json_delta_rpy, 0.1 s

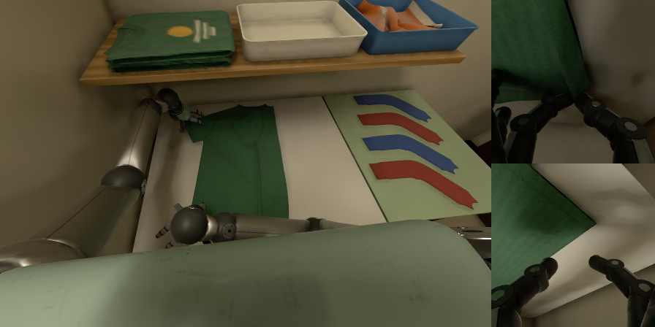R 286 167 821, 32 27 -91, -64 77 0, 33, tips 0 -26 145, 23 101 131, 0 25 147, -23 101 131. L 783 219 787, 45 0 -89, 1 100 0, 0, tips 0 11 146, 23 -77 145, 0 -7 148, -23 -77 145. Base. Head -6 59. Camera 122 -6 1413, 51 -6 -86, -11 -99 0

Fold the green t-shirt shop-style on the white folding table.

{"right": {"position": {"x": -0.6, "y": -0.9, "z": -7.0}, "grip": 0.27}}
